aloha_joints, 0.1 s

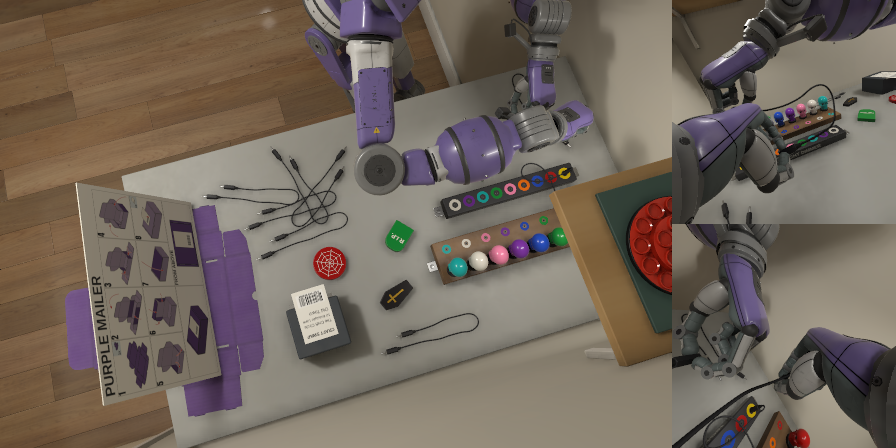R joints 72 48 -57 113 72 -47 -28, 498 -54 184, 35 17 -92, 21 95 25, 0, tips 15 38 124, 16 58 126, 7 44 63, -11 42 56. L joints 38 25 -41 125 34 -60 22, 392 -61 133, 1 -45 -90, -76 58 -29, 0, tips 18 -36 106, 19 -56 109, 7 -45 63, -10 -44 56. Torso joints 467. Base. Camera 362 -713 1181, -14 19 -97, 80 61 1
[0.661, 0.433, -0.721, 2.187, 0.600, -1.046, 0.390, 0.00, 0.018, -0.036, 0.106, 0.019, -0.056, 0.109, 0.007, -0.045, 0.063, -0.010, -0.044, 0.056, 1.252, 0.841, -0.998, 1.970, 1.264, -0.812, -0.491, 0.00, 0.015, 0.038, 0.124, 0.016, 0.058, 0.126, 0.007, 0.044, 0.063, -0.011, 0.042, 0.056, 0.467, 0.000, 0.000, 0.000]

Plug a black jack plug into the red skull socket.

[0.658, 0.430, -0.725, 2.196, 0.588, -1.052, 0.395, 0.00, 0.019, -0.045, 0.101, 0.021, -0.046, 0.102, 0.007, -0.045, 0.063, -0.010, -0.044, 0.056, 1.247, 0.852, -0.995, 1.984, 1.262, -0.808, -0.486, 0.00, 0.016, 0.055, 0.117, 0.019, 0.039, 0.118, 0.007, 0.044, 0.063, -0.011, 0.042, 0.056, 0.467, 0.014, 0.017, 0.060]
